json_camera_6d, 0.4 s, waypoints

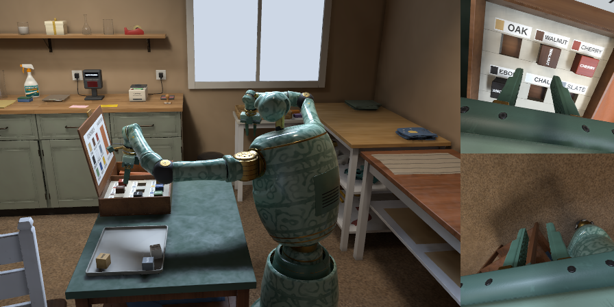R 116 -111 2313, 3 87 48, 96 10 -25, 30. L -455 110 1817, -20 93 30, -12 -33 94, 44. Base. Camera 834, 1 -94 -33
{"right": {"position": [0.116, -0.111, 2.313], "rotation": [0.263, -0.474, 0.840, 0.964, 0.100, -0.245], "gripper": 0.030}, "left": {"position": [-0.455, 0.110, 1.817], "rotation": [-0.973, -0.147, -0.175, -0.119, -0.329, 0.937], "gripper": 0.044}, "base": [0.000, 0.000, 0.000]}

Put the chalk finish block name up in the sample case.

{"right": {"position": [0.116, -0.111, 2.313], "rotation": [0.263, -0.476, 0.839, 0.964, 0.100, -0.245], "gripper": 0.030}, "left": {"position": [-0.389, 0.155, 1.686], "rotation": [-0.970, -0.120, -0.210, -0.161, -0.324, 0.932], "gripper": 0.044}, "base": [0.000, 0.000, 0.000]}
